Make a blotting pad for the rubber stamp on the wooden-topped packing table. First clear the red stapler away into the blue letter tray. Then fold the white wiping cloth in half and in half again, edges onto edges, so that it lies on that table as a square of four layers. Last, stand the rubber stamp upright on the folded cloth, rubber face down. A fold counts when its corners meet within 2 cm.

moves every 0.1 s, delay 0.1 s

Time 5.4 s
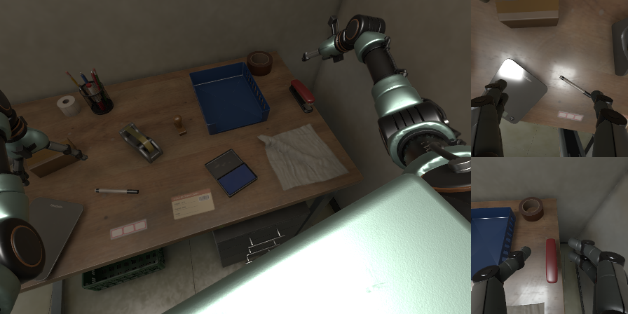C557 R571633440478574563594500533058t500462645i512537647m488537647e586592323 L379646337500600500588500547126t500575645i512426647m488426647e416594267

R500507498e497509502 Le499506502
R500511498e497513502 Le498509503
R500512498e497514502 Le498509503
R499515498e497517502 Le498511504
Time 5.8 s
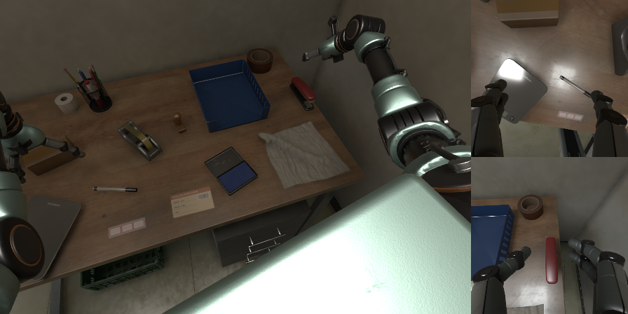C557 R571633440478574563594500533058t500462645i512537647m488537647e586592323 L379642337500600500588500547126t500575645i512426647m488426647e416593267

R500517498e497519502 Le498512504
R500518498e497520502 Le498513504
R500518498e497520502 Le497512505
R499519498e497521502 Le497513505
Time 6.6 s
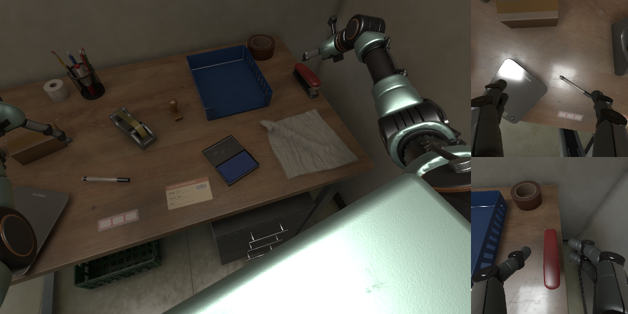C557 R571633440478574563594500533058t500462645i512537647m488537647e586591323 L379625337500600500588500547126t500575645i512426647m488426647e415589269

R500509498e497510502 L499500498e498504503
R500506498e497507502 Le498502502
hold
hold
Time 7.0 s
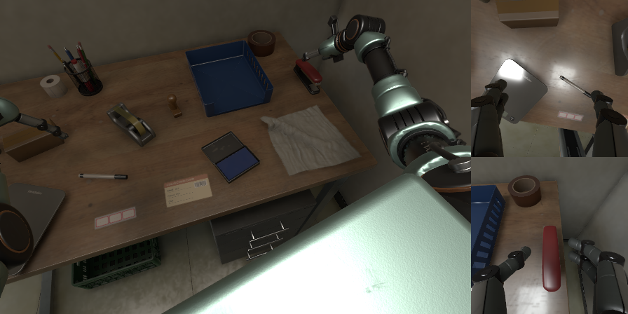C557 R571633440478574563594500533058t500462645i512537647m488537647e586592323 L379621337500600500588500547126t500575645i512426647m488426647e414588270

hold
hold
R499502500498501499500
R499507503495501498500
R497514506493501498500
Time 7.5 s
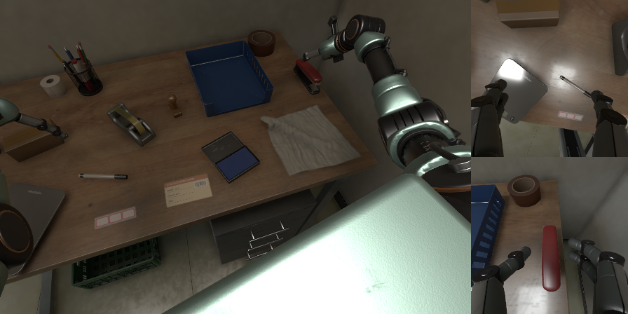C557 R571633440478575562594500533058t500462645i512537647m488537647e585592324 L379621337500600500588500547126t500575645i512426647m488426647e414588270

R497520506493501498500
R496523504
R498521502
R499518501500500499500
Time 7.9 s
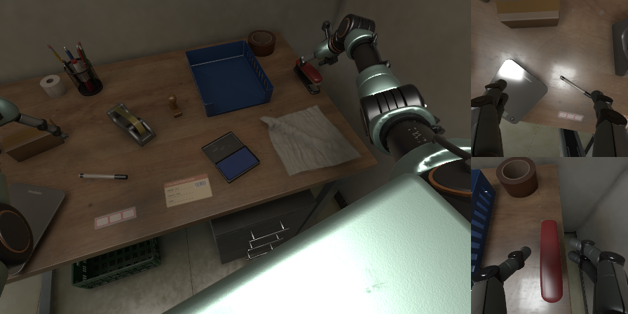C557 R570642443481581556595501532058t500462645i512537647m488537647e575588331 L379621337500600500588500547126t500575645i512426647m488426647e415588270

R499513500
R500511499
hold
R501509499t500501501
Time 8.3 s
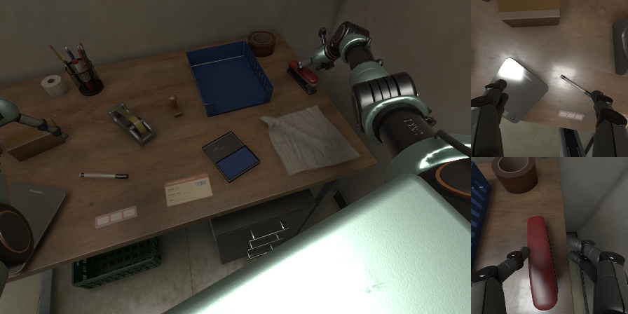C557 R569646446480580556595501532059t500461645i512537647m488537647e571583336 L379621338500600500588500547126t500575645i512426647m488426647e415588272

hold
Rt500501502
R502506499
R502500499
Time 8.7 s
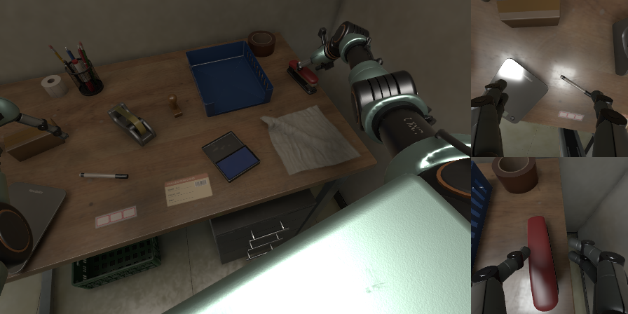C557 R569646445480580556595501532059t500461645i512537647m488537647e571583336 L379621338500600500588500547126t500575645i512426647m488426647e415588272

R501494499
R497489498501499499500t500502501
R493484497503497500500
R491486495504496501500t500501500
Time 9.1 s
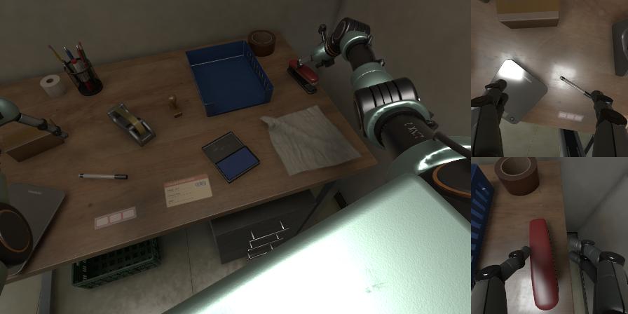C557 R568643444480580556594500534058t500462647i512537647m488537647e573586332 L379621337500600500588500547126t500575645i512426647m488426647e414587270

R491492494503497501500t500499499
R492496495502498500500 L500499497
R495498497
R498499498501499500500
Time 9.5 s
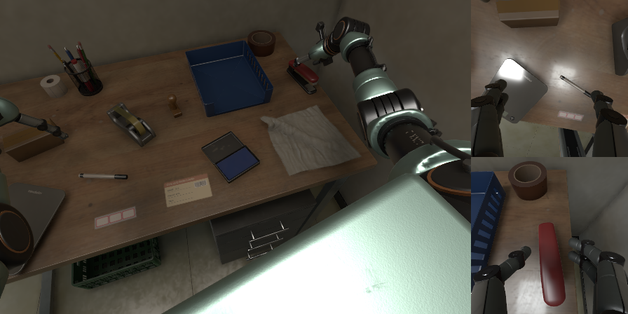C557 R565640443477578558593500537058t500462646i512537647m488537647e575590330 L379621337500600500588500547126t500575645i512426647m488426647e415588270

hold
hold
hold
R499506499
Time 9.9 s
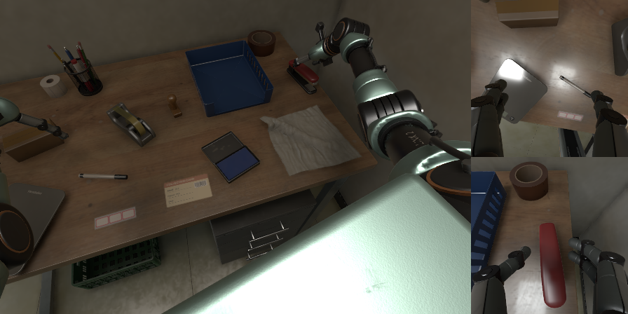C557 R565640443476578558593500538058t500462646i512537647m488537647e575590329 L379621337500600500588500547126t500575645i512426647m488426647e415588270

R499514499
R498517500
R500515500
R499508498
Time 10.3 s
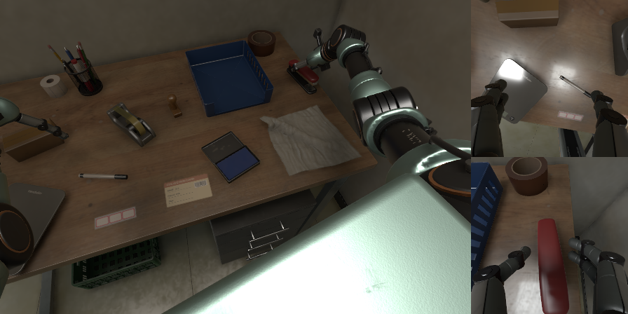C557 R564647444476578558593500538058t500462646i512537647m488537647e573589330 L379621337500600500588500547126t500575645i512426647m488426647e415588270

hold
R500498497
hold
R500498498
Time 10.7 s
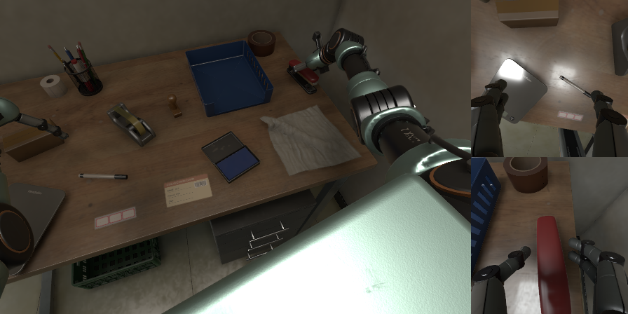C557 R564648444476578558593500538058t500462646i512537647m488537647e572589331 L379621337500600500588500547126t500575645i512426647m488426647e415588270

Rt500504500i500496500m500496500
Rt500512500i500488500m500488500
Rt500512500i500488500m500488500
Rt500512500i500487500m500487500
Rt500503499i500498499m500498499
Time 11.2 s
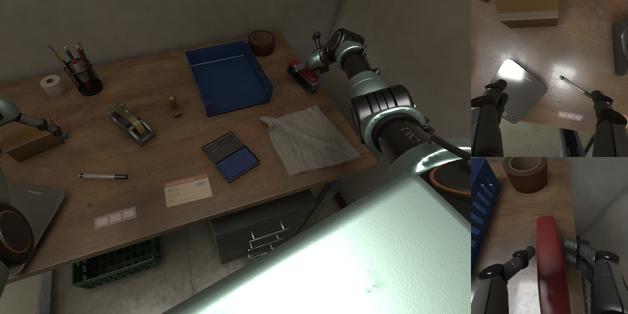C557 R565648444476578558593500538040t500471646i512529647m488529647e572589331 L379621337500600500588500547126t500575645i512426647m488426647e415588270

Rt500509497i500495498m500495498
Rt500517494i500488496m500490496
Rt500522492i500483495m500484495
Rt500520492
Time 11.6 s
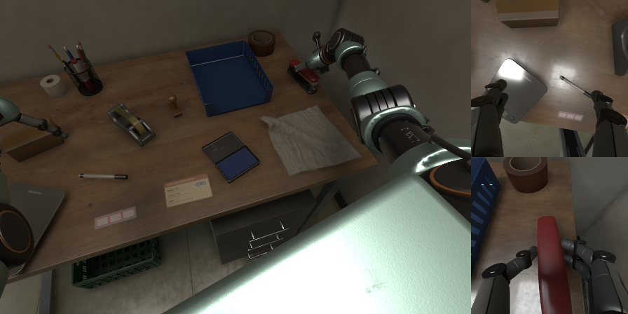C557 R564648444476578558593500538032t500475645i512525646m488524646e572589331 L379621337500600500588500547126t500575645i512426647m488426647e415588270

Rt500521492i500481494m500484495
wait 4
R500496498
hold
hold
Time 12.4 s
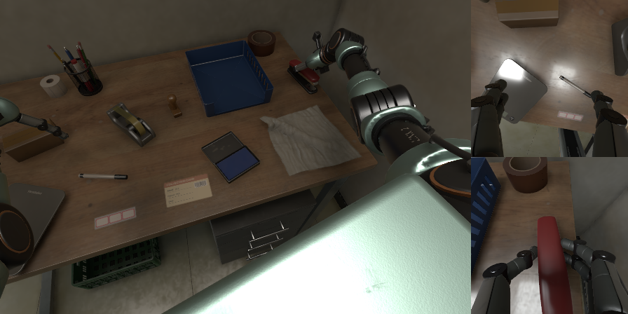C557 R565648444476578558593500538030t500476645i512525646m488523646e572589331 L379621337500600500588500547126t500575645i512426647m488426647e415588270

R499497497
hold
R499495497
R498487497
R497477497
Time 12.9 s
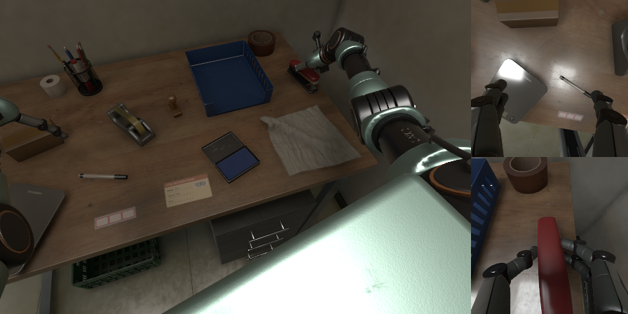C557 R564648444476578558593500538030t500476645i512525646m488523646e572589331 L379621337500600500588500547126t500575645i512426647m488426647e415588270

R496463497
R493451496
R484450495
R472456494
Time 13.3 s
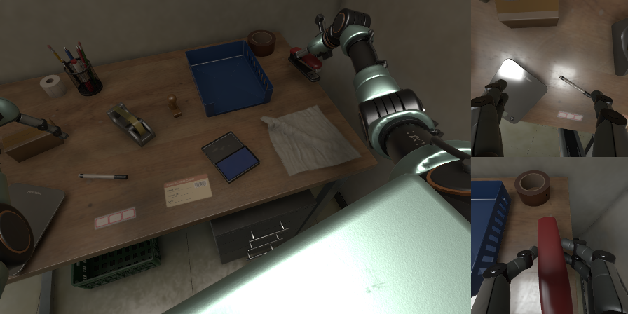C557 R562632443477578558593500538030t500476645i512525646m488522646e576590329 L379621337500600500588500547126t500575645i512426647m488426647e414588270

R458472493500499500500
R447488492
R442497491
R444497491500499500500
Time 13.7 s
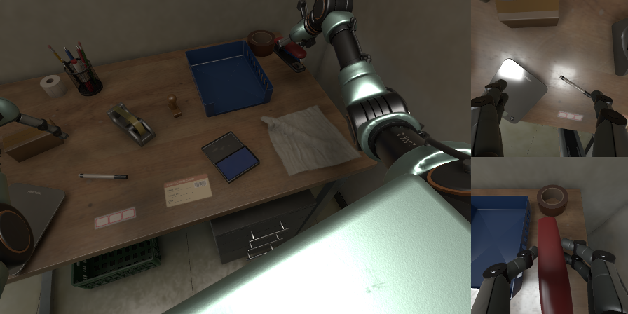C557 R544623441476578558592500538030t500476645i512525646m488522646e571592329 L379621337500600500588500547126t500575645i512426647m488426647e415588270

R443497491
R445497491500499501500
R444498490
R444498491501499500500
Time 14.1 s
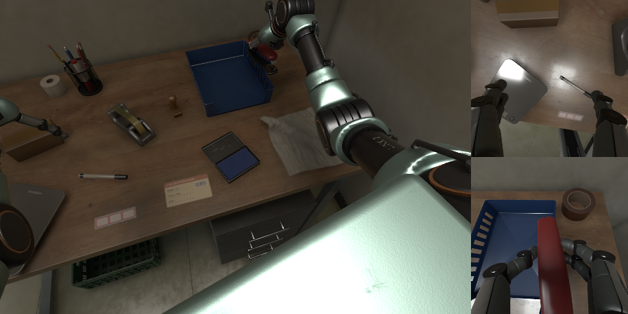C557 R520623438475578557592500539030t500476645i512525646m488522646e557596329 L379621337500600500588500547126t500575645i512426647m488426647e415588270

R447505491
R454513492
R470527494
R485538496
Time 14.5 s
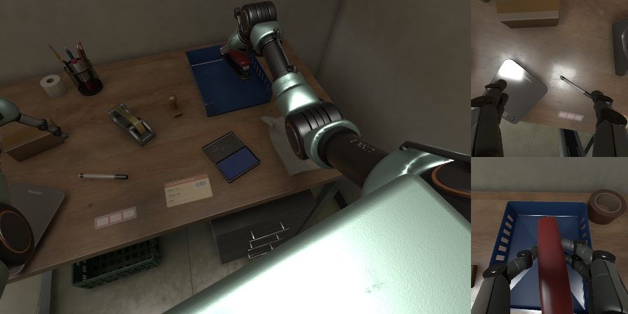C557 R499628436475578558592500540030t500476645i512525646m488522646e542597328 L379621337500600500588500547126t500575645i512426647m488426647e415588270

R496540497i500481494m500486496
R498533497
R499522498
R499515498
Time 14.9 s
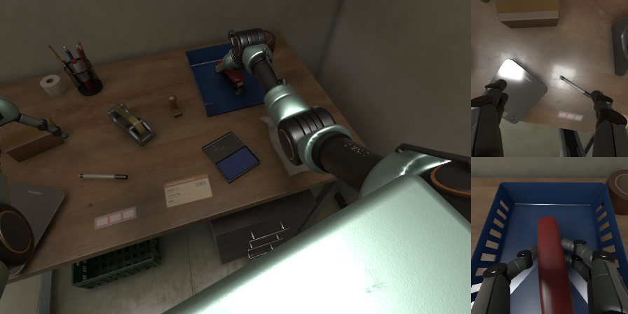C557 R496644435475578558592500540030t500476645i512525646m488522646e538598326 L379621337500600500588500547126t500575645i512426647m488426647e415588270

R500506498
hold
hold
hold
hold
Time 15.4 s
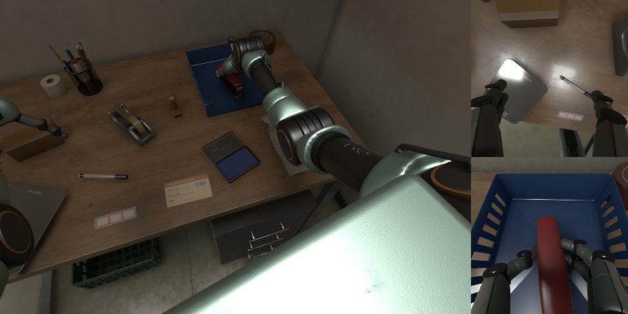C557 R496647435475578558592500540030t500476645i512525646m488522646e538598326 L379621337500600500588500547126t500575645i512426647m488426647e415588270

R501498498
R501498499
hold
hold
R501498498
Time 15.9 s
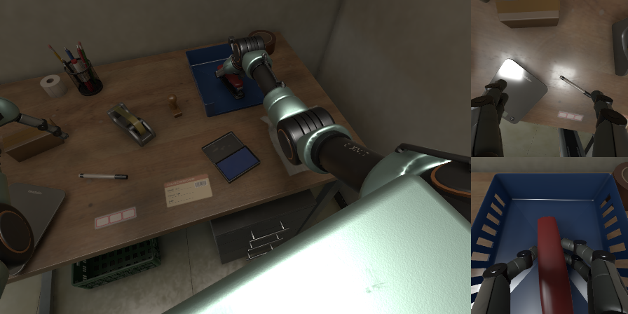C557 R497647435475578558592500540030t500476645i512525646m488522646e538598326 L379621337500600500588500547126t500575645i512426647m488426647e415588270

hold
Rt500511496i500490497m500493498
Rt500501500i500499500m500499500
Rt500499500i500501500m500501500
Rt500498500i500503500m500503500
Rt500497500i500504500m500504500
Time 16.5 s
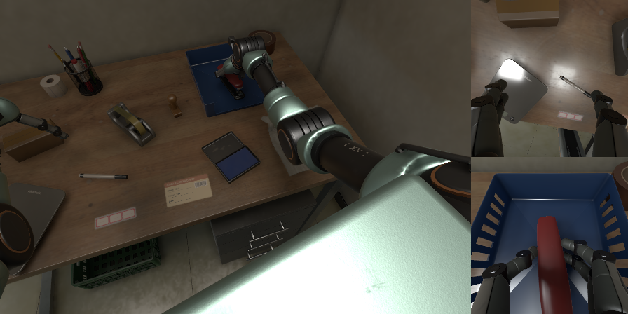C557 R497647435475578558592500540034t500474645i512526646m488524646e538598326 L379621337500600500588500547126t500575645i512426647m488426647e415588270

Rt500494500i500506500m500507500
Ri500504500m500507500
Rt500496500
Rm500502500
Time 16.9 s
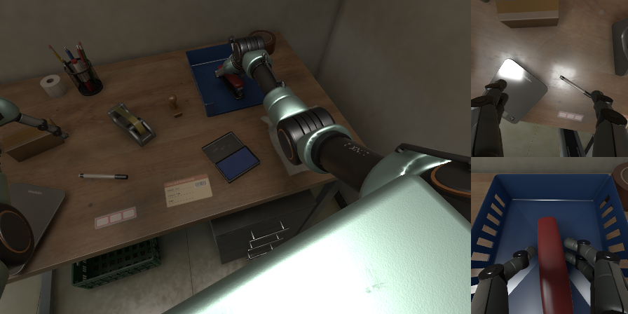C557 R497647435475578558592500540043t500470645i512531646m488529647e538598326 L379621337500600500588500547126t500575645i512426647m488426647e415588270

hold
hold
hold
R500494498
R500485498
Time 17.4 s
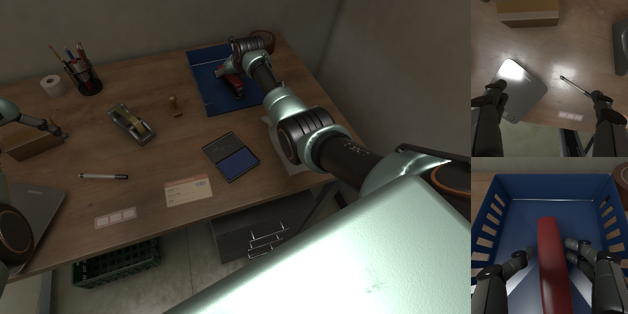C557 R497647435475578558592500540048t500468645i512532646m488532647e538598326 L379621337500600500588500547126t500575645i512426647m488426647e415588270

R502472497498500499500
R503458494496500498500
R508454487493500497500
R517459478489500496500
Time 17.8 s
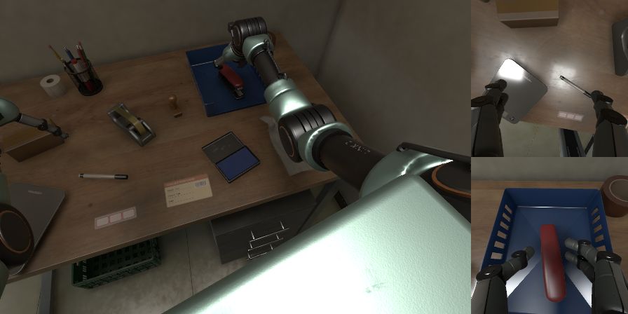C557 R497634434476580555592500540048t500468645i512532646m488532647e539597327 L379621337500600500588500547126t500575645i512426647m488426647e415588270

R526471470487501496500
R534488465487502496500
R538503462487503496500
R540507462486503496500
